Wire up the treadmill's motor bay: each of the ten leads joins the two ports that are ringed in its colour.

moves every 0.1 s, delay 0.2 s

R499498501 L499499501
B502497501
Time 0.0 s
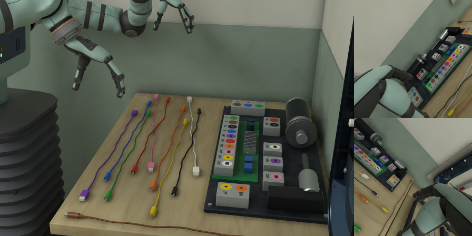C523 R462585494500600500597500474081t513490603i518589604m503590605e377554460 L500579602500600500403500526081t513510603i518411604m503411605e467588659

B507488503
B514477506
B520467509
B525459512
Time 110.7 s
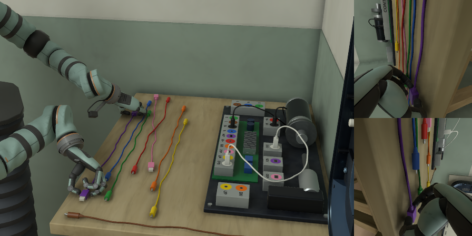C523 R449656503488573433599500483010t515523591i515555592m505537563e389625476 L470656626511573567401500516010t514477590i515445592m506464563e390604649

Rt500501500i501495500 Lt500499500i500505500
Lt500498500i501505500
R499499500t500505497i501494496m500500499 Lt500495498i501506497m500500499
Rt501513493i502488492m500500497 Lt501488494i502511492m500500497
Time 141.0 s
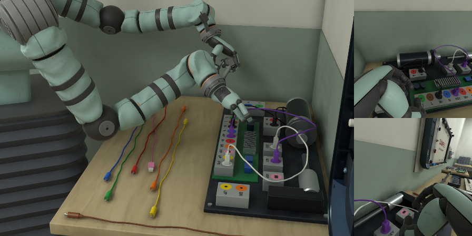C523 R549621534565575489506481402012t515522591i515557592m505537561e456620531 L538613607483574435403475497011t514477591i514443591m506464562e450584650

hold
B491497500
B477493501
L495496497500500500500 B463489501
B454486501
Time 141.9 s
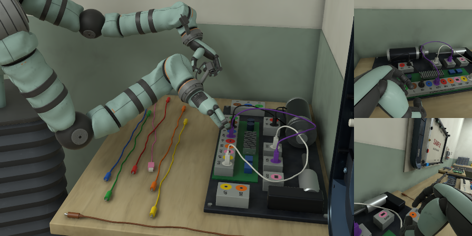C523 R529620520566574490506481402012t514522591i515557592m505536562e435620516 L518612593483574435403476497011t514477591i514443591m506464562e429584635

hold
hold
hold
hold
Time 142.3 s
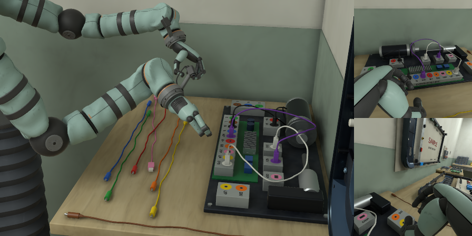C523 R523620515566575490506481402012t514522591i515557592m505536562e431620512 L512612588483574434403475497011t514477591i514443591m506464562e425583631

hold
hold
hold
hold
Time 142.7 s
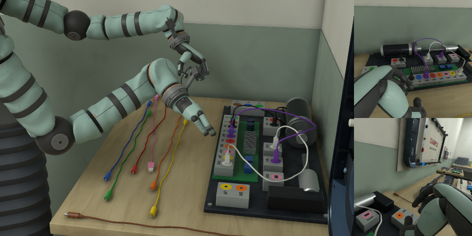C523 R524621515566575489506481402012t514522591i515557592m505536562e431620512 L513613589483573434403475497011t514477591i514443591m506464562e425584631

hold
hold
R497497501497495505500t499497500i499503500 L497498502506502498500t500503500i500497500
R494497501493490509500 L496499504511503497500
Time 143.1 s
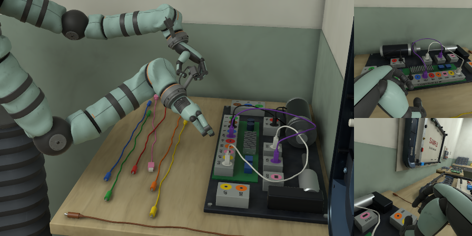C523 R524621515566575489506481402012t514522591i515557592m505536562e431620512 L513613589483573434403475497011t514477591i514443591m506464562e425583631

R491498502492488511500t500498500 L495500509513503496500
R489499504492488512500 L495502514513504496500
R486500506492488512500 L494505520513504497500
R484501507492488511500 L493507523513503497500
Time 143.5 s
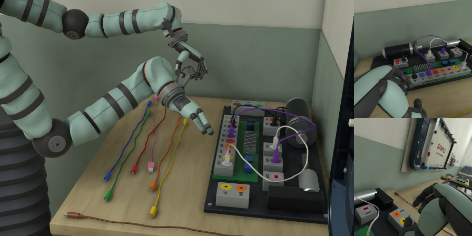C523 R521621516556582491523473406015t514520591i514559592m505536562e430621509 L512614592484584447402480497015t514480591i514441591m506464562e424583633

R481504508493488511500 L492507527513503497500
R478506509493489511500e491504494 L491509530513504497500
R476508510492489512500 L491510532513504496500
R475509510492488512500 L490511534513504496500
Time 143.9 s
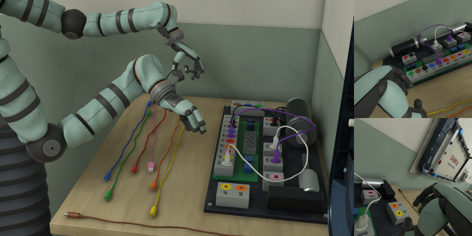C523 R514623519543590489544469416016t514520591i514559592m505536562e426623506 L509618604486593466401484499015t514480591i514440591m506464562e421585640

R475510511492488512500 L490512534513503497500
R474510511492488511500 L491512534512503497500
R474510511493488511500 L491512534512504497500
R474511511493489512500 L490514534512504497500
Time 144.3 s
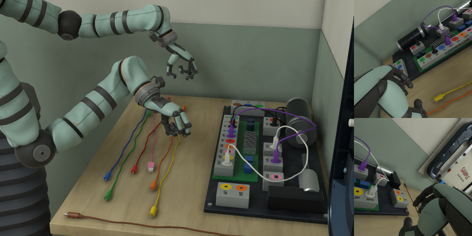C523 R502628524529594484564468430016t514520591i514559592m505536562e420626505 L506624619490598485401490502015t514480591i514440591m506464562e416588647

R474511511492489512500 L491514534512503497500
R475510510492488512500e490503498 L491514533513503497500
R476510510493488512500e492502497 L491514531513503497500
R478511509493489512500 L491515530513503496500
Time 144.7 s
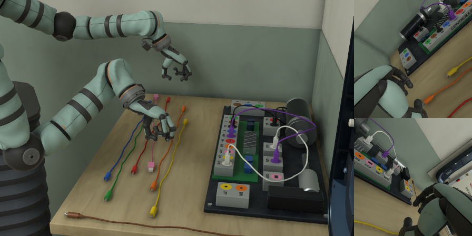C523 R491633528516596477580473446016t514520591i514559592m505536562e414627504 L502630635494600504400494506015t514480591i514440591m506464562e409590653

R480511508492489511500 L492515528513504496500
R482512507492488511500 L493514524513504497500
R485512506493488512500 L494514519513503497500
R488511505493489512500 L495513515513503496500
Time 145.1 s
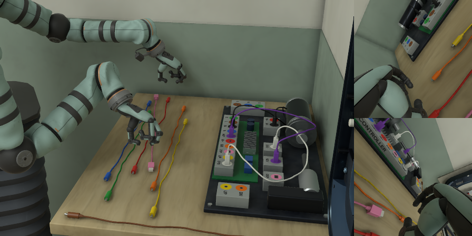C523 R481638532505594467592482465016t514520591i514559592m505536562e410628503 L499638649500597523401497511015t514480591i514440591m506464562e404593658

R492511504492489512500 L496513510514504496500
R495510502493489511500 L497511505513504497500
R498505501496493506500 L498506501507502498500
R499501500499498502500
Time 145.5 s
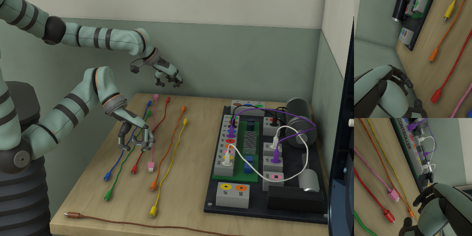C523 R476644534495589456598497483016t514520591i514559592m505536562e410628503 L497644656506590542401499516015t514480591i514440591m506464562e400596658

hold
hold
hold
hold
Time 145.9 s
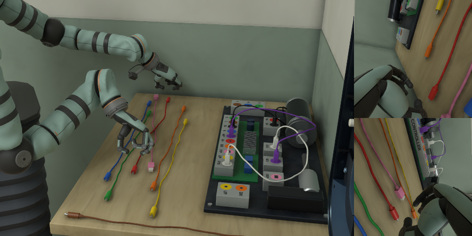C523 R476645534494588453599500487016t514520591i514559592m505536562e410628503 L497645656508589546401500517015t514480591i514440591m506464562e400596658

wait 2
L500498498
hold
L499498499
hold
R499502499496500500500 L498502499505500499500
R499509499489499501500 L498509498512500498500
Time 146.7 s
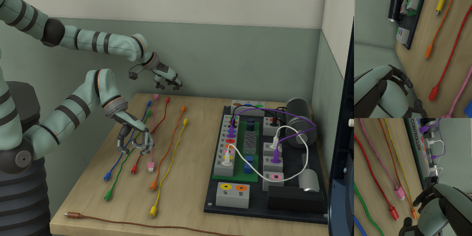C523 R476645534494588453599500487016t514520591i514559592m505536562e410628503 L497645656508589546401500517015t514480591i514440591m506464562e400596658

R499515499484499503500e510498504 L498514497517499497500
R499516499482499503500 L498516497519499497500
R500515499486499502500 L498515497515500497500
R499513499 L498512498
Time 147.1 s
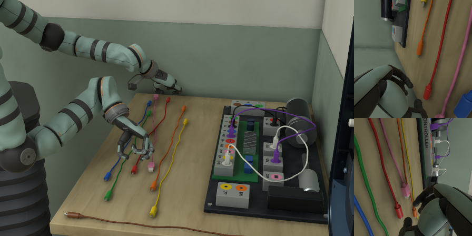C523 R476650533492576435599500488016t514520591i514559592m505536562e413627505 L497651656510576564401500516015t514480591i514440591m506464562e401601653

R499510500499500500500 L498509499
R499507500 L499506500
R499505500 L499504499
Ri500499500
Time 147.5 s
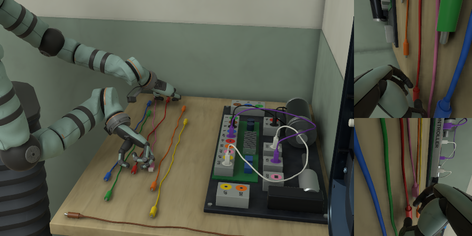C523 R476654533492572431599499488016t514520591i514560592m505536562e414627506 L496655656512572569401500516015t514480591i514440591m506464562e401602650

R500505499
L501499500
hold
R500503499i501498500
R499501499500500501500
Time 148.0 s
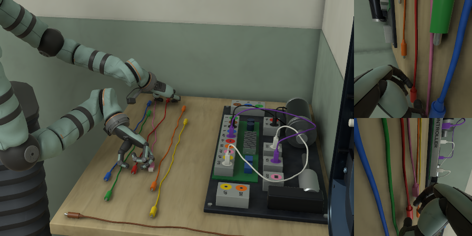C523 R476654533493572431599498488016t514520591i514560592m505536562e414627505 L496656655512572569401500516015t514480590i514440591m506464562e401603650

R502500499500500500500 Lt500501500
R506500498i501498500
R508500498i500499500
R510500498 Li499500500
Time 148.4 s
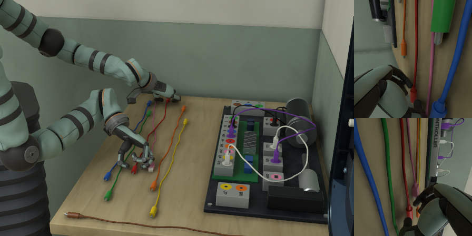C523 R477654533494572431599496488015t514520591i514558591m505536562e414627505 L496656655511572569401500516016t514481590i514441591m506464562e401603650

R508497498
R504492498i500502501
R501490498
hold
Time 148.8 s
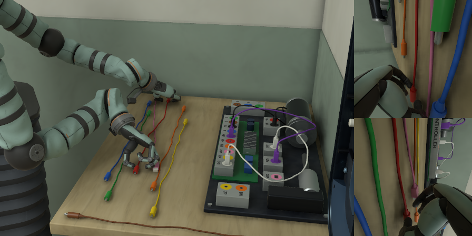C523 R480654533493572431599497488015t514520591i514557591m505536562e417626506 L497656655511572569401500516016t514481590i514441591m506464562e401603650

hold
Lt501499500
Lt501499501
hold
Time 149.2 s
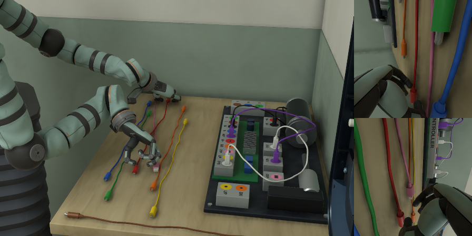C523 R480652533493572431599498488015t514520591i514559592m505536562e416626506 L497656655511572569401500516016t513481590i514441591m506464562e401603650

hold
hold
L500498500t501497500i500502500
Lt501495500i500505501
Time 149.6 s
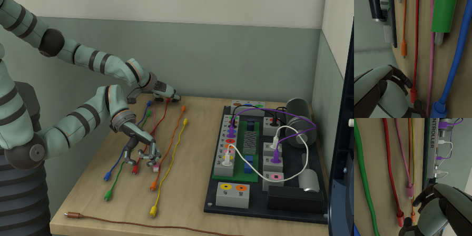C523 R480652533493572431599498488015t514520591i514559592m505536562e416626506 L497656655511572569401500516016t514481591i514441591m506464562e401603650

Li501505500
L499498499i501505500
Li501505500
Lt500498499i500505500
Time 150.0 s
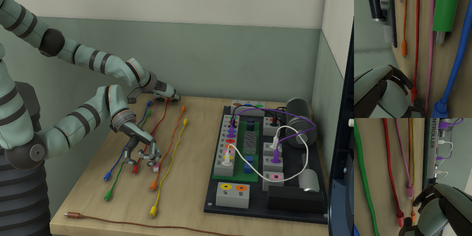C523 R480652533493572431599498488015t514520591i514559592m505536562e416626506 L497656656511572569401500516010t514477591i515445592m506464562e401602650

Lt500498499i500505500
Lt500497500i500505500
Lt500497500i500505500
Lt500501500i500501500
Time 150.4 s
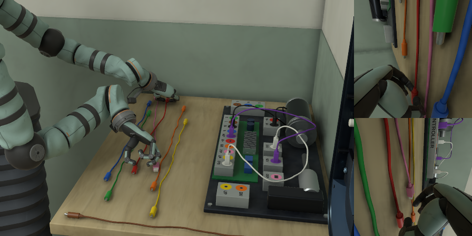C523 R480652533493572431599498488015t514520591i514559592m505536562e416626506 L497655655511572569401500516004t514474590i515451592m506464562e401603650

Lt501493497i502508496m499500499
Lt502485492i503514490m500500498
Lt503480489i504518487m500500497
hold
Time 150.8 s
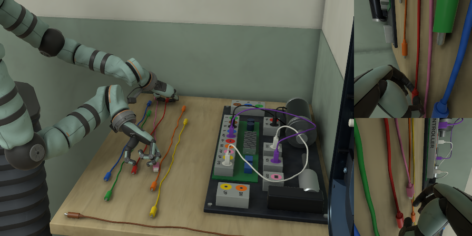C523 R480652533493572431599498488015t514520591i514559592m505536562e416626506 L497655655511572569401500516002t514474590i516453592m505464561e401602650

Lt502482490i503517488m500500497
Lt502486493i503513492
Lt502490495i502510494m500500497
hold
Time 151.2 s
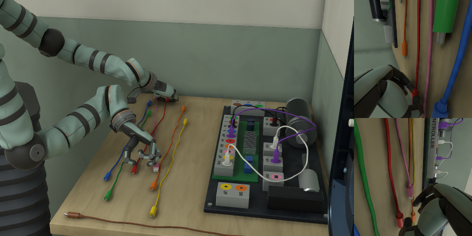C523 R480652533493572431599498488015t514520591i514559592m505536562e416626506 L497655655511572569401500516002t514473591i516453592m506464558e401603650

R499497500 Lm500500497
R499489500
R499481499502500500500
R495484500508500500500 Lm500499499
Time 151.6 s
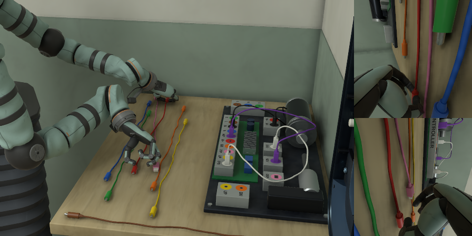C523 R480651533493572431599498488015t514520591i514559592m505536562e416626506 L497655655511572569401500516002t514473591i515453592m506464555e401603650

R491490500514500499500e492503491
R489493500517499499500 Lt501489495i502511494m500499499
R490493500517499499500 Lt502487494i503513493
R494495499510500500500 Lt502485493i503514491
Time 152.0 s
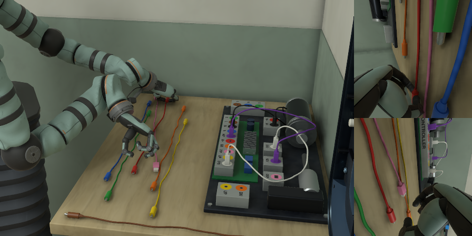C523 R478646533494582443599499488015t514520591i514559592m505536562e412628503 L497655655512572569401500516003t514473591i515453592m506463554e401603650

R498498499503500500500 Lt502483491i503516489
Lt502487493i503512492m500499499
Lt501490495i502510494
R499500500499500500500 Lt502487493i503513492
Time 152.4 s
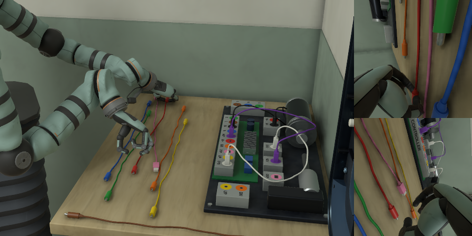C523 R476645533495588454599500489015t514520591i514559592m505536562e410628502 L497655655511572569401500516003t514473591i515453593m506462553e401603650

R499506500492500501500 Lt502485492i503514490
R499513500485499502500 Lt502483491i503516489
R500516501482498502500 Lt502487494i503512492
R499516500483498502500 Li502513492
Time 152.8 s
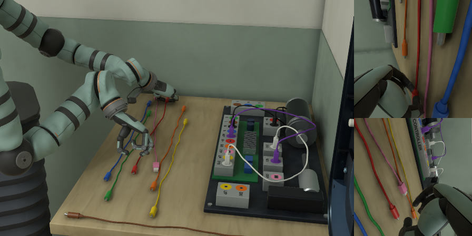C523 R476647533494584446599500489015t514520591i514559592m505536562e411628503 L497655655511572569401500516003t514473591i515453593m506462552e401603650

R499514500490499501500 Lt502485492i503514490
R499512499 Lt503483491i504516489
R499508499500500500500 Lt503482489i504517487
R499505499 Lt503480488i504519486
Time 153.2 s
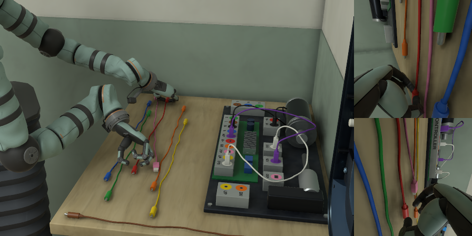C523 R476654533494572430600500491015t514520591i514559592m505536562e413627505 L497655655512572569401500516003t514473591i516453593m506462552e401603650

R500502500 Lt503482489i504517487
Lt502484492i503515490
Ri500501500 Lt502488494i502512493
Lt502489494i502511493
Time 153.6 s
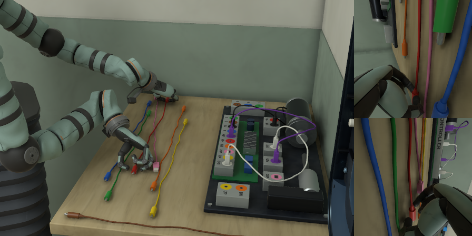C523 R476656533494572430600500491015t514520590i514559592m505536562e413627505 L497655655512572569401500516003t514473591i515453593m506462552e401603650

Rt501503500i500497500 Lt502486493i502514491
Rt501505500i500495500 Lt502484492i502515490
R499498499 Lt503483490i503517488
R499498499i501495500 Lt503481489i503518487
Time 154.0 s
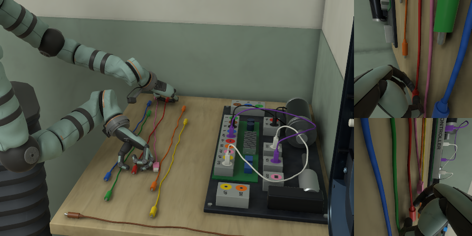C523 R476656533494572431600500491014t514521590i514558592m505536562e413627505 L497655655512572569401500516003t514473591i516453593m506462552e401603650

Ri501495500 Lt503480488i504519486
Rt500501500i500495500
Rt500502500i500495500
Rt500503500i500495500
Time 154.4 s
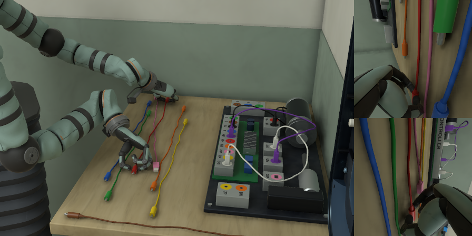C523 R476656533493572431600500491007t515525591i515552592m505536562e413627505 L497655655512572569401500516003t514473591i516453593m506462552e401603650

Rt500503500i501495500
Rt500501499i500497499
Rt501509495i502491494m500500498
R499496500t502516491i503485489m500500497 L499496500
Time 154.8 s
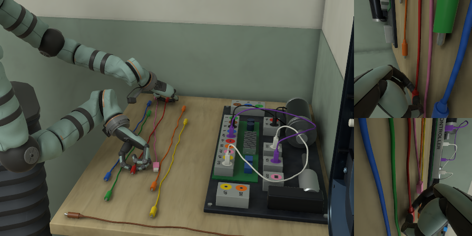C523 R476655533493572431600500491003t514526591i515548592m505536562e413627505 L497655655512572569401500516003t514473591i516453593m506462552e401603650

R500482502502500500500t502513493i503488492e503499501 L498481498498499499500
R501468504505500499500t501508496i502492495m500500497 L496465495495497498500t503484491i503515489e496494512
R502463506509500499500m500500497 L494462493491495497500t502487493i502513492
R502466507513500499500t501510495i502490494 L493466491487494496500t503485492i503514490
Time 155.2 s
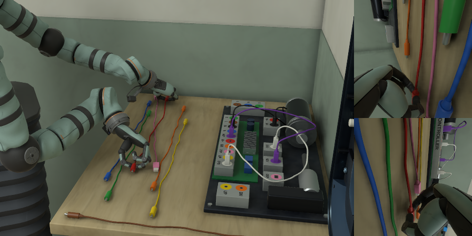C523 R476651534494573433600500491002t515527590i515547592m505536560e414627505 L496650655511573567401502515003t514473591i516453593m506462552e399601653

R502469509514500498500t501511494i500489492m500500497 L491468490485493496500t503483491i503516489
R503470511514500498500t502513493i500487491 L491470488486493495500t503482489i503517487
R504472512515500499500t502514492i500486489m500500497e506496514 L491473487486493495500t503480488i504518486
R505474513515500499500t502513493i500486490e510496511 L490473486486493495500
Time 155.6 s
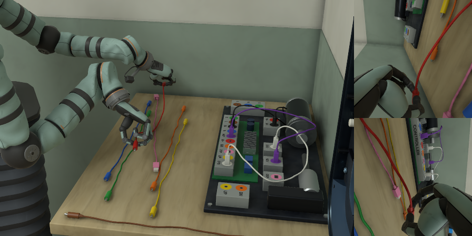C523 R478637538495585448600500491002t514528590i519547592m505537556e413627511 L493636650511585552401509505003t515473591i516453593m506462552e396602655

R505475513514500498500t502509495i501490493m500500498e512496509 L490475486486494496500
R504476512514500498500t502507497i501493495m500501498e511496508 L490477487486494496500
R503478511515500498500e510496507 L490479488486493495500
R503480510515500498500i501493496e509496505 L491480489486493495500
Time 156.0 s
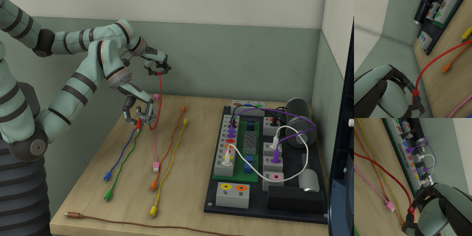C523 R480626545497595468600500491002t515527590i516547592m505537553e417625515 L489626644513593534402516492003t515473591i515453593m506462552e393605654

R503482508515500499500e509497502 L492482491486493496500
R502484506514500499500e508497498 L493484493487494496500
R501490503508500499500e505498497 L496490496492496497500
Re502499498 L498496498497498499500
